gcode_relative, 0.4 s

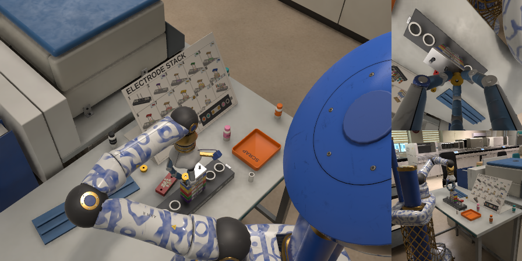R 143 -280 1006, 0 0 -100, 64 77 0, 20, tips 0 -18 146, 16 9 147, -16 10 146. Base. Camera 173 466 2111, -5 -64 -77, -100 8 0

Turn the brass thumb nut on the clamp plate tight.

G91 G1 X-0.3 Y0.7 Z1.3 A0.0 B0.0 C4.1 S22.0
M100 (thumb) 0.0 -9.0 3.3
M100 (index) 11.4 6.3 5.3
M100 (middle) -9.0 6.8 4.3
